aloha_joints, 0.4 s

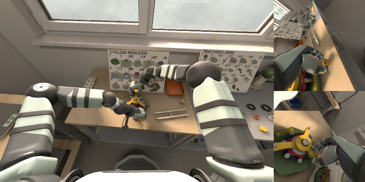R joints 110 0 21 67 -22 -37 -70, 559 7 79, 1 0 -100, 0 100 0, 32, tips 11 16 104, 20 60 105, 5 60 105, -8 34 56. L joints 92 28 69 116 33 13 -86, 386 -20 36, 0 0 -100, -26 97 0, 31, tips 13 -17 104, 20 -61 106, 5 -61 105, -8 -34 55. Torso joints 648. Base. Head 0 52. Camera 132 -1 645, 62 0 -79, -1 -100 0
[1.598, 0.493, 1.196, 2.031, 0.581, 0.230, -1.495, 0.39, 0.013, -0.017, 0.104, 0.020, -0.061, 0.106, 0.005, -0.061, 0.105, -0.008, -0.034, 0.055, 1.917, 0.007, 0.364, 1.170, -0.379, -0.649, -1.222, 0.39, 0.011, 0.016, 0.104, 0.020, 0.060, 0.105, 0.005, 0.060, 0.105, -0.008, 0.034, 0.056, 0.648, 0.000, 0.000, 0.000, -0.007, 0.901]

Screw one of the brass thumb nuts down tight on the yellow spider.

[1.596, 0.492, 1.195, 2.023, 0.580, 0.226, -1.498, 0.39, 0.013, -0.018, 0.104, 0.020, -0.061, 0.106, 0.005, -0.062, 0.105, -0.008, -0.034, 0.055, 1.864, 0.045, 0.376, 1.061, -0.376, -0.739, -1.248, 0.36, 0.013, 0.019, 0.104, 0.019, 0.060, 0.105, 0.005, 0.060, 0.105, -0.008, 0.034, 0.056, 0.649, 0.000, 0.000, 0.001, -0.007, 0.901]
